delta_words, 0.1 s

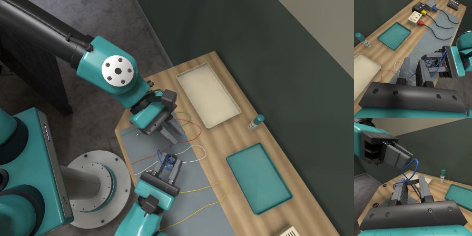R -19 496 81, 43 -11 89, 89 -9 -44, 28. L -11 454 138, 64 55 -53, -64 0 -77, 18. Camera 686, -1 93 37, 100 1 0

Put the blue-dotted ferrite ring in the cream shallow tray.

R up 3 ccw 7 close 28 L right 6 down 11 away 2 tipnear 4 cw 5 tipright 4
